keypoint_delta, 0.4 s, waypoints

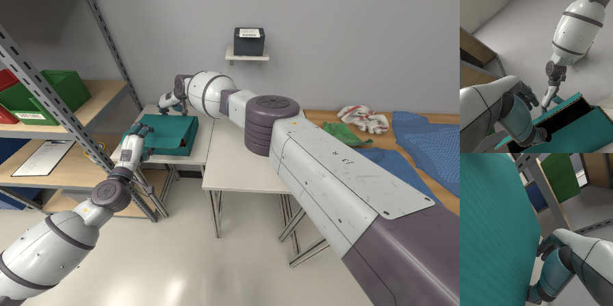R -289 527 754, -1 89 45, -99 -7 12, 77, tips 21 9 153, 30 107 155, 6 106 155. L -320 473 494, 3 48 88, -3 88 -48, 55, tips 22 -21 153, 30 -96 155, 6 -97 154. Base. Head 0 48. Camera 585, 0 74 67, 100 0 0

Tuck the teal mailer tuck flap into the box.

R500500500496500501504501500t500500500i500499499m500500500 L499520472501465526500479500t500495500i500507500m500509500
